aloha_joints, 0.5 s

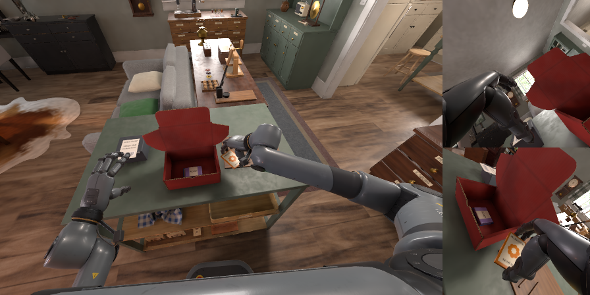R joints 30 55 -53 122 37 -57 32, 517 -83 113, 2 1 -100, 79 61 2, 79, tips 16 2 124, 28 98 125, 6 99 124, -17 93 121. L joints -46 17 -2 130 -29 12 45, 424 289 192, 82 -12 -56, -56 8 -83, 96, tips 17 13 122, 29 -106 123, 6 -107 125, -18 -107 121. Torso joints 700. Base. Head -4 50. Camera 127 -5 650, 64 -4 -77, -7 -100 0
[-0.796, 0.297, -0.040, 2.273, -0.514, 0.202, 0.787, 1.00, 0.017, 0.013, 0.122, 0.029, -0.106, 0.123, 0.006, -0.107, 0.125, -0.018, -0.107, 0.121, 0.528, 0.960, -0.919, 2.137, 0.647, -0.987, 0.559, 0.83, 0.016, 0.002, 0.124, 0.028, 0.098, 0.125, 0.006, 0.099, 0.124, -0.017, 0.093, 0.121, 0.700, 0.000, 0.000, 0.000, -0.069, 0.873]

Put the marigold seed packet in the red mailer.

[-0.796, 0.298, -0.039, 2.272, -0.514, 0.202, 0.787, 1.00, 0.017, 0.013, 0.122, 0.029, -0.106, 0.124, 0.006, -0.107, 0.125, -0.018, -0.107, 0.121, 0.704, 0.868, -1.006, 2.028, 0.923, -0.923, 0.200, 0.67, 0.017, 0.019, 0.124, 0.027, 0.088, 0.126, 0.006, 0.093, 0.124, -0.016, 0.093, 0.121, 0.700, 0.000, 0.000, 0.000, -0.070, 0.873]
